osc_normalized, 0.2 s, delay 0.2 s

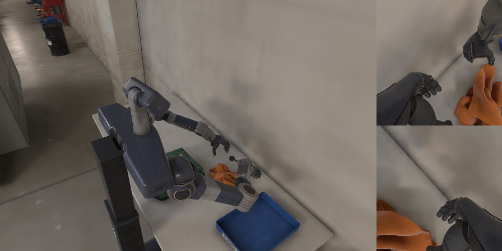R 639 -67 61, 0 0 -100, 97 25 0, 61, tips 15 9 125, 21 85 126, 4 85 125, -13 85 122, -27 88 109. L 551 116 178, 7 -1 -100, -97 21 -7, 61, tips 15 -9 124, 21 -85 125, 5 -85 125, -12 -86 122, -28 -88 109. Base. Camera -221 -783 1231, 42 69 -59, 85 -52 -1

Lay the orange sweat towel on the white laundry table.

[0.001, 0.003, -0.075, 0.000, 0.000, 0.000, -0.27, 0.000, 0.000, 0.000, 0.000, 0.000, 0.000, 0.000, 0.000, 0.000, 0.000, 0.000, 0.000, 0.000, 0.000, 0.000, 0.000, 0.000, 0.000, 0.000, 0.000, 0.000, -0.28, 0.000, 0.000, 0.000, 0.000, 0.000, 0.000, 0.000, 0.000, 0.000, 0.000, 0.000, 0.000, 0.000, 0.000, 0.000, 0.000, 0.000, 0.000]
